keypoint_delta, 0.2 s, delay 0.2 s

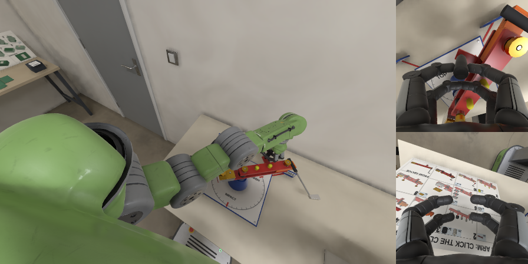R 648 609 -247, 0 100 0, -97 0 23, 28, tips 18 -22 130, 18 22 130, -18 22 130, -18 -22 130. L 362 681 368, 0 100 0, 52 0 -86, 17, tips 18 14 130, 18 -18 130, -18 -5 129, -18 5 129. Base. Camera 851, 0 79 61, 100 0 0

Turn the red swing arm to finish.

R500500500505500499496500502t500500500i500501500m500500500r500500500 L500500501501500497497500504t500501500i500499500m500499500r500501500 B500500500
